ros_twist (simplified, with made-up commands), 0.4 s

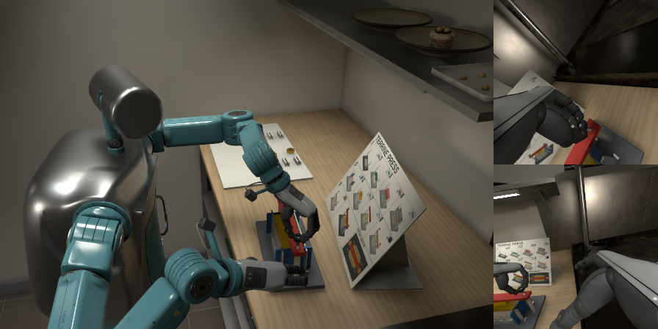R 420 -302 270, 20 74 -65, 97 -26 0, 96, tips 15 -12 123, 24 105 124, 6 106 125. L 512 -72 172, 0 0 -100, -94 33 0, 16, tips 15 -31 124, 24 -62 126, 6 -61 125. Base. Camera 343 -970 893, 4 87 -50, 100 -5 0

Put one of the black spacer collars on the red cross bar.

right_twist: {linear: {x: 0.000, y: 0.000, z: 0.000}, angular: {x: 0.00, y: 0.00, z: 0.00}}
right_gripper: {position: 0.096}
right_thumb: {thumb_x: 0.000, thumb_y: 0.000, thumb_z: 0.000}
right_index: {index_x: 0.000, index_y: 0.000, index_z: 0.000}
right_middle: {middle_x: 0.000, middle_y: 0.000, middle_z: 0.000}
left_twist: {linear: {x: 0.000, y: 0.000, z: -0.028}, angular: {x: 0.00, y: 0.00, z: 0.00}}
left_gripper: {position: 0.000}
left_thumb: {thumb_x: 0.000, thumb_y: 0.000, thumb_z: 0.000}
left_index: {index_x: 0.000, index_y: 0.000, index_z: 0.000}
left_middle: {middle_x: 0.000, middle_y: 0.000, middle_z: 0.000}
cmd_vel: {linear: {x: 0.000, y: 0.000}, angular: {z: 0.000}}
